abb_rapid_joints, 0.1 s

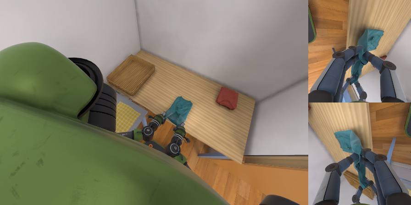R joints -67 -27 117 -74 -67 -86, 347 -16 166, 57 12 -81, -82 13 -56, 0, tips 0 -10 144, 12 0 147, -12 0 147. L joints -49 -40 123 -77 -48 -83, 346 113 166, 58 -11 -81, 82 12 56, 0, tips 0 14 144, 12 1 146, -12 0 146. Torso joints 758. Base. Camera 83 35 944, 38 25 -89, 55 -84 0
T_ROB_R: MoveAbsJ [-66.5,-27.2,116.6,-73.5,-66.8,-86.1], vmax, fine, tool0;
T_ROB_R: g_MoveTo 0.0;
T_ROB_R: Set_thumb [0.0,-10.0,144.2];
T_ROB_R: Set_index [11.5,0.5,146.8];
T_ROB_R: Set_middle [-11.5,0.1,146.6];
T_ROB_L: MoveAbsJ [-49.0,-40.2,122.6,-76.8,-48.0,-83.4], vmax, fine, tool0;
T_ROB_L: g_MoveTo 0.0;
T_ROB_L: Set_thumb [0.0,14.1,144.3];
T_ROB_L: Set_index [11.5,0.8,146.0];
T_ROB_L: Set_middle [-11.5,0.4,146.0];
Set_torso [758.0];
Set_base [0.0,0.0,0.0];

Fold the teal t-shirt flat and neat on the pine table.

T_ROB_R: MoveAbsJ [-69.4,-28.3,121.5,-70.8,-71.2,-88.9], vmax, fine, tool0;
T_ROB_R: Set_thumb [0.0,11.1,133.0];
T_ROB_R: Set_index [11.5,-17.9,136.7];
T_ROB_R: Set_middle [-11.5,-17.9,136.4];
T_ROB_L: MoveAbsJ [-52.0,-42.2,128.0,-71.5,-52.0,-88.2], vmax, fine, tool0;
T_ROB_L: g_MoveTo 0.5;
T_ROB_L: Set_thumb [0.0,-7.3,133.2];
T_ROB_L: Set_index [11.5,17.7,136.2];
T_ROB_L: Set_middle [-11.5,17.7,136.0];
Set_base [-0.1,0.0,0.0];
